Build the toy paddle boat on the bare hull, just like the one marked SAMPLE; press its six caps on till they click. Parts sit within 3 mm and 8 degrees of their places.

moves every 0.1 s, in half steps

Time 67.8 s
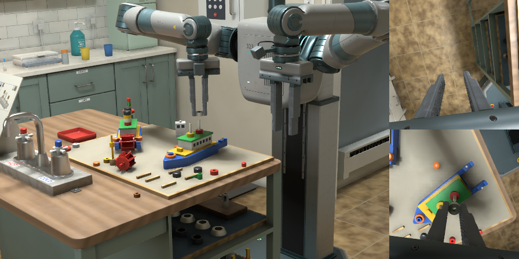C516 R502619704500600500599500510022e447549770 L554605603500600500435500576040e628543645

R500506510e500500500
R497508512
R497508512
R499508514
R499510512
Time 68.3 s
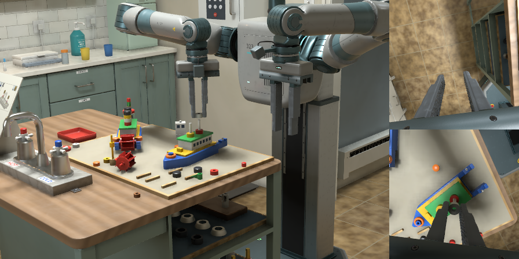C516 R501621706500600500599500510022e446549771 L554605602500600500435500576040e628543645

R500510508
R501512504
R501512504
R501514504
R499514504
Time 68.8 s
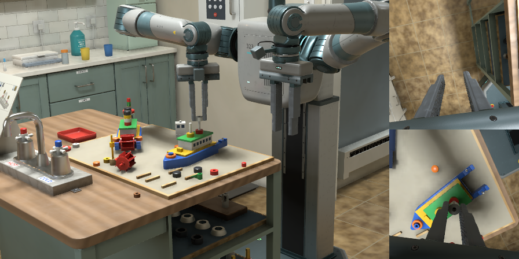C516 R501624706500600500599500510022e445550771 L554606602500600500435500576040e628543645

R500514502
R500512502
R502512502
R501512504
R501514504
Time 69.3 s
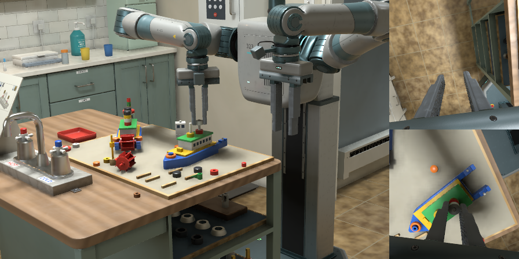C516 R501627706500600500599500510022e445552770 L554606602500600500435500576040e628543645

R499512504
R500512502
R500512502
R502514502
R502514502
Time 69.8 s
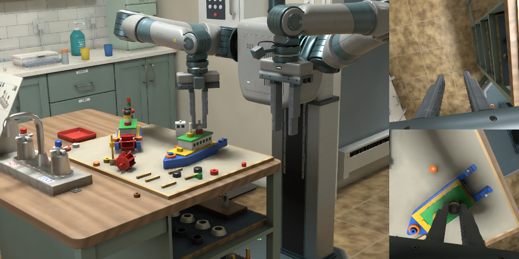C516 R501630706500600500599500510022e445554770 L554605602500600500435500576040e628543645

R502510502
hold
hold
R499500504500500500512
hold
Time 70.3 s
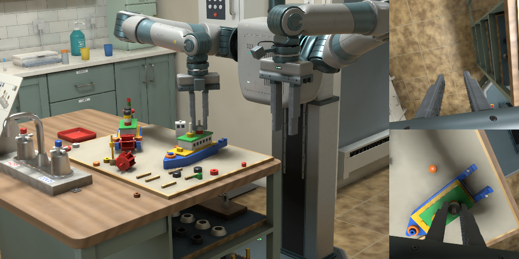C516 R501631706500600500599500510035e445555770 L554605603500600500435500576040e628543645

hold
hold
R500494502
R500470502
R500438502
R500398502e514440509
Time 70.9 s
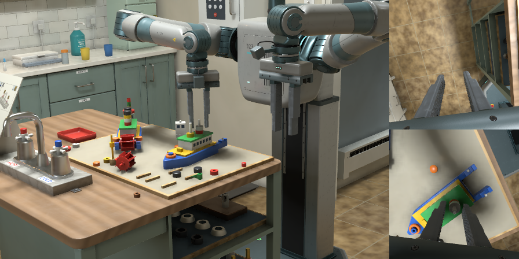C516 R501628706500600500599500510034e445553770 L554606602500600500435500576040e628543645

R493376503
R458392495
R414430489
R375476482
R355506478e466528533
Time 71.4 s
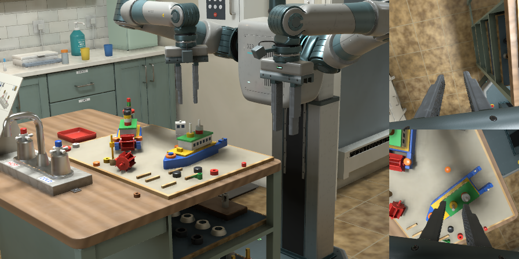C516 R493609705500600500599500510034e444545776 L554605603500600500435500576040e628543645

R350522476e469534528
R351526477e475534521
R351528477e478538516
R351528477e484536507
R350528476
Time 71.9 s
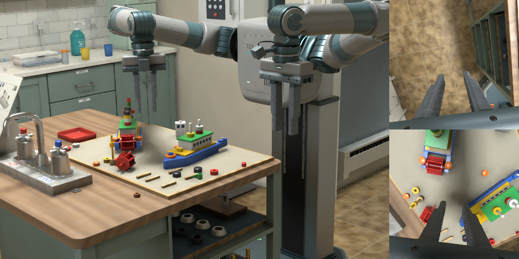C516 R458614699501600500599499510034e438552782 L554605602500600500435500576040e628543645

R351532477
R361542479
R379560481499500504500
R421594488e500554482
R460620495
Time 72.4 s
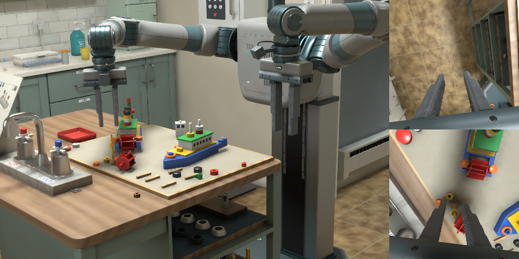C516 R431625695501600500599499510034e437561780 L554606602500600500435500576040e628543645

R490620500
R500596502
R502558502
hold
hold
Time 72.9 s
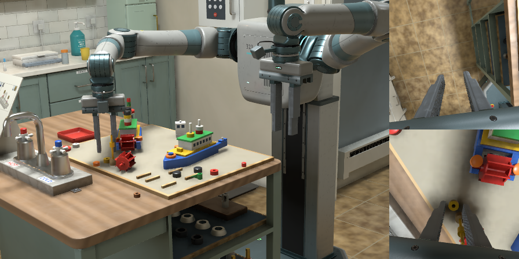C516 R429644694500600500599500510034e435571780 L554605602500600500435500576040e628543645

hold
hold
R500516502
R500532502
R500542502
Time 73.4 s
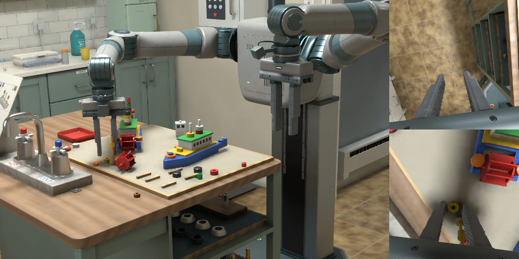C516 R429648694500600500599500510034e435573780 L554605603500600500435500576040e628543645

R500538502
R500524502
hold
hold
hold
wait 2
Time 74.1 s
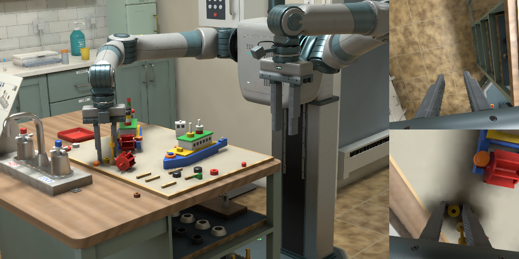C516 R429652694500600500599500510034e435576779 L554605602500600500435500576040e628543645

R499498504500500500465
hold
hold
hold
R502484502
R502458502
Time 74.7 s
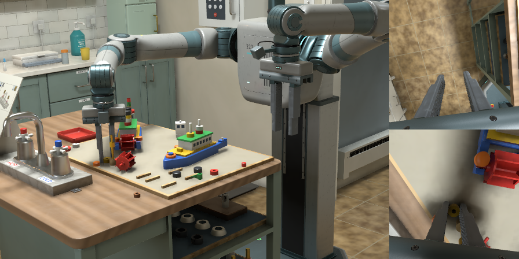C516 R429652694500600500599500510023e435576779 L554606602500600500435500576040e628543645

R502420502e506458493
R502386502e509438496
R509368504e512430494
R525368508e513430497
R557392513e510442502
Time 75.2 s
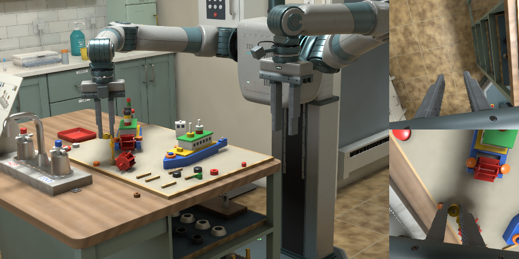C516 R430632694500600500599500510023e436563780 L554606603500600500435500576040e628543645

R595432517e507456506
R626466522e505470505
R642486526
R646492527
R648494527
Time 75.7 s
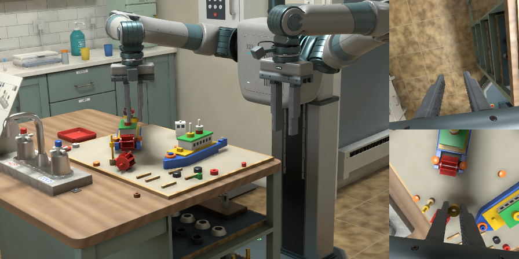C516 R455620698499600500599501510023e437555782 L554605602500600500435500576040e628543645

R648494527
R648494527e524482468
R648494527e529478463
R648494527e534478456
R636494524e537484455
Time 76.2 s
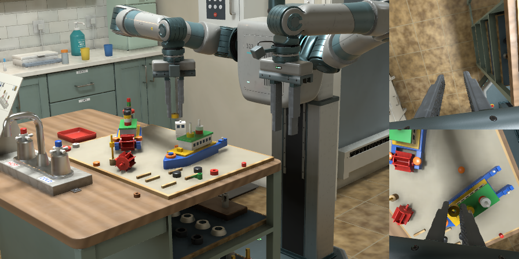C516 R486619703499600500599501510023e442550776 L554605602500600500435500576040e628543645

R612496521e534488460
R575496515
R539496509
hold
hold
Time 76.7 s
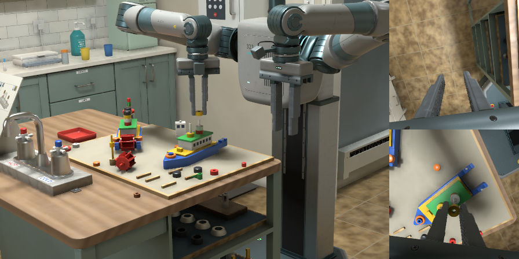C516 R501619705499600500599501510023e447548770 L554605602500600500435500576040e628543645

R502500502
hold
R501500504
R500504508
R497506512
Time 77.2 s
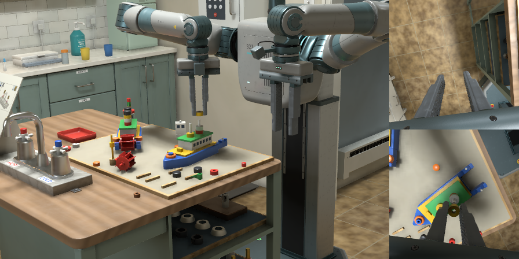C516 R502619705500600500599500510023e447548770 L554606602500600500435500576040e628543645

R497510514
R499508514
R499510512
R500508510
R500510508
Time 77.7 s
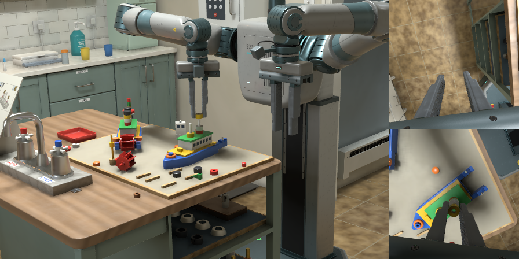C516 R501622707500600500599500510023e445550771 L554605602500600500435500576040e628543645

R501512506
R501514504
R499514504
R500512502
R501514504
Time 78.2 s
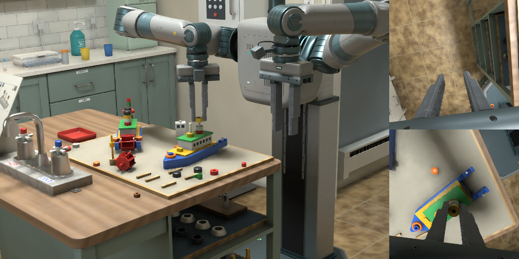C516 R501625708500600500599500510023e445551771 L554606602500600500435500576040e628543645

R501514504
R501514504
R501512504
R499512504
R499510504
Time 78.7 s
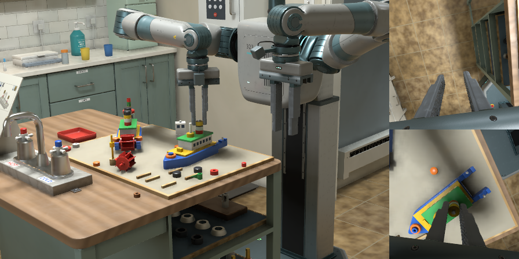C516 R501628708500600500599500510023e445553771 L554606602500600500435500576040e628543645

hold
hold
R501500504
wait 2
R501500504500500500513
hold
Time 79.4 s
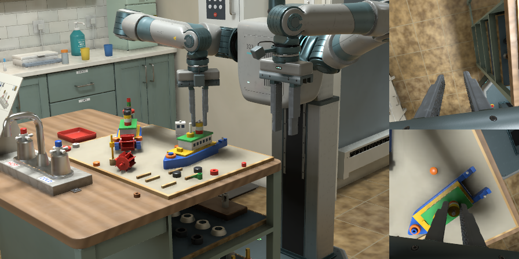C516 R501629708500600500599500510036e444554771 L554606602500600500435500576040e628543645

hold
R500498502
R500486502
R500460502
R500424500
R499388494e517438508
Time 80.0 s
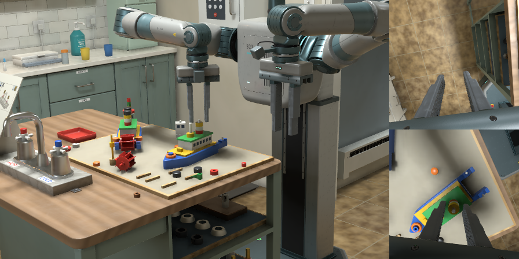C516 R501624708500600500599500510036e445551771 L554606602500600500435500576040e628543645

R499388469e528440492
R498426426e546468459
R498484391e557506429
R498540374
R496578382
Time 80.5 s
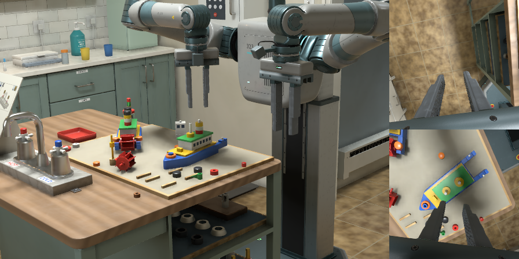C516 R501611692500600501599500510036e454546763 L554606602500600500435500576040e628543645

R497604395
R496616407
R497624413
R497618421e550580444
R498600436
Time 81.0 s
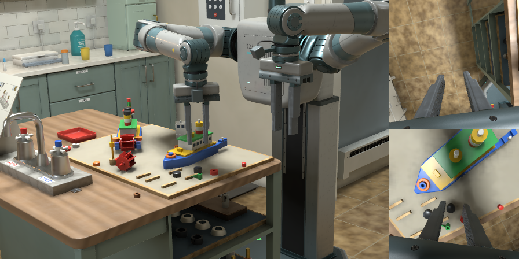C516 R500635671501600501599499510036e464563748 L554605603500600500435500576040e628543645

R498570454
R499538477
hold
hold
hold
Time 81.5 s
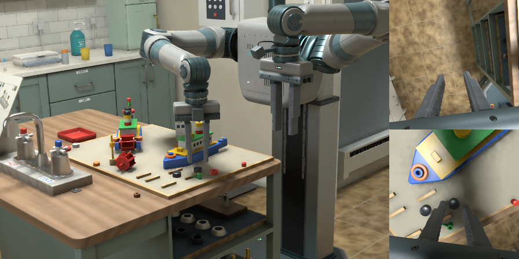C516 R500644665500600500599500510036e468568744 L554605603500600500435500576040e628543645

hold
R500516502
R500530502
R499542504
R502538502
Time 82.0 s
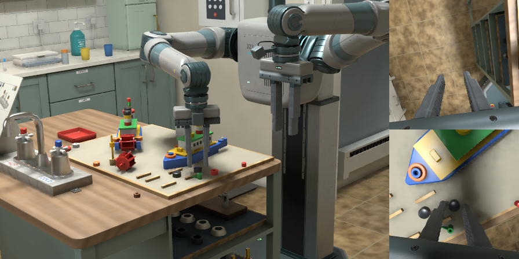C516 R500648665500600500599500510036e468571744 L554605602500600500435500576040e628543645

R501526504
hold
hold
hold
R500498502500500500464
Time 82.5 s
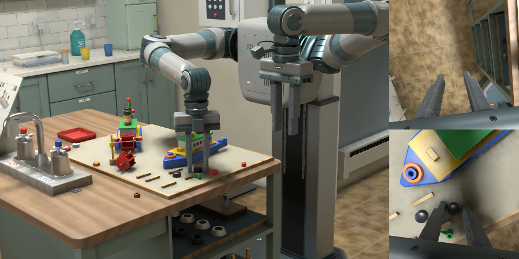C516 R500652665500600500599500510036e468573744 L554605603500600500435500576040e628543645

hold
hold
hold
R501492504
R501474504
R501448506
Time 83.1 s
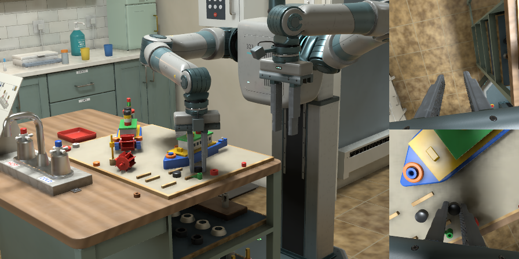C516 R500651665500600500599500510023e468573744 L554606602500600500435500576040e628543645

R501422525e486452517
R501404549e471436530
R503402577e455430547
R504406593e448436556
R506414602e448442560
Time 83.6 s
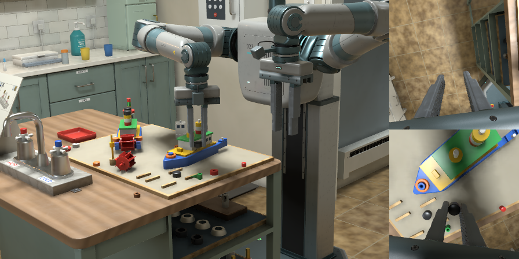C516 R500633675499600499599501510023e461560751 L554605603500600500435500576040e628543645

R505418606e449446562
R506430612e451452565
R505446616502502498500e450460569
R505468606
R503484585
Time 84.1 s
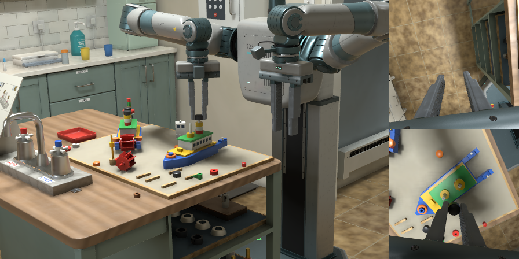C516 R501619698499600499600501510023e450549766 L554605603500600500435500576040e628543645

R503494552
R503498525
hold
hold
hold
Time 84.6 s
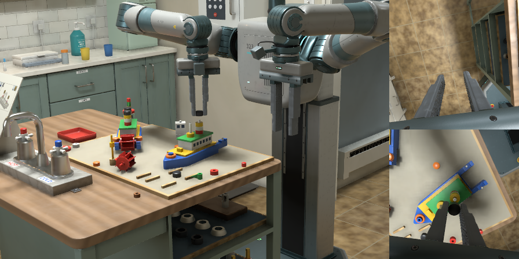C516 R502619704500600500600500510023e447548769 L554606602500600500435500576040e628543645

hold
R498502508
R500506510
R499508512
R499508512
R499508514
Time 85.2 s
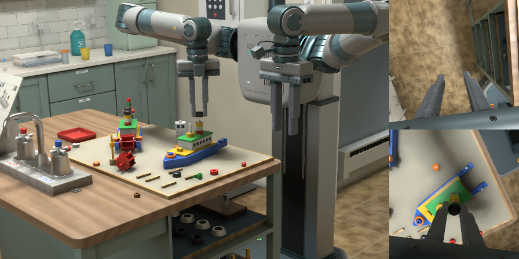C516 R502620705500600500600500510023e447549770 L554605602500600500435500576040e628543645

R499508514
R499510512
R498512508
R499512504
R502512502
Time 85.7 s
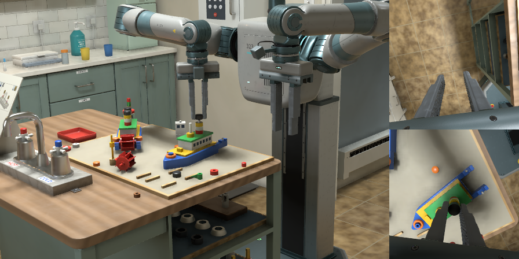C516 R501622707500600500600500510023e445550771 L554605603500600500435500576040e628543645

R502512502
R501514504
R499514504
R499514504
R499516504
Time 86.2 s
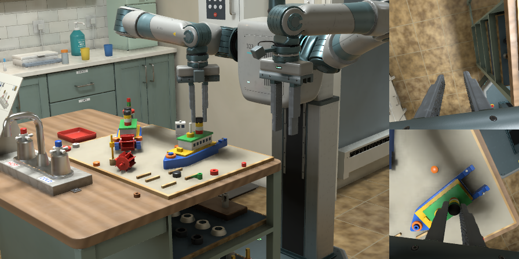C516 R501625707500600500600500510023e445552771 L554605603500600500435500576040e628543645

R499520504
R499524504
R499528504
R500500502500500500500
hold
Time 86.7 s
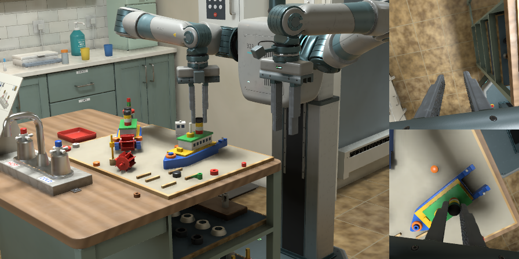C516 R501626707500600499600500509024e445552770 L554605603500600500435500576040e628543645

hold
hold
hold
hold
R499496504500500500523
